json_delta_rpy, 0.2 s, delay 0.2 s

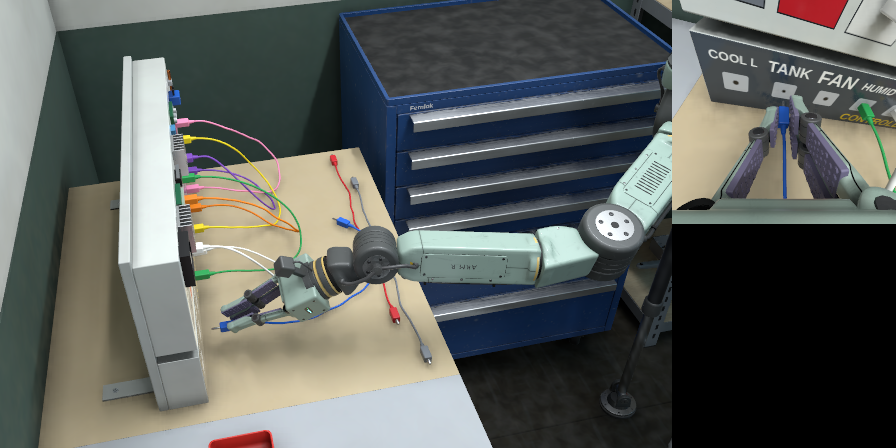R 1018 357 67, 89 10 -45, 23 -94 23, 12. Base. Camera 814 1185 914, 4 -78 -62, -100 -3 -3

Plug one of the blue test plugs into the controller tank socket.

{"arm": {"position": {"x": 7.2, "y": 1.6, "z": -0.4}, "rotation": {"roll": -0.1, "pitch": 0.0, "yaw": -0.2}, "grip": 0.00}}
